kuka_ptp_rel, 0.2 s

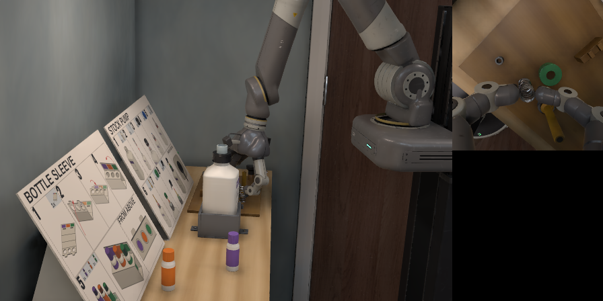R joints -6 30 -22 137 63 20 -28, 453 -74 40, 16 6 -98, 56 -83 4, 18, tips 0 -22 158, 30 123 159, 0 19 160, -30 125 157. Torso joints 753. Camera 647 1449 575, -9 -96 -27, -100 9 3

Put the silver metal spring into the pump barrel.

PTP_REL {A1 -0.02, A2 0.01, A3 -0.01, A4 -0.01, A5 -0.04, A6 0.00, A7 0.05}
GRIP(12.2)
SET_middle({middle_x 0.0, middle_y -2.0, middle_z 0.0})
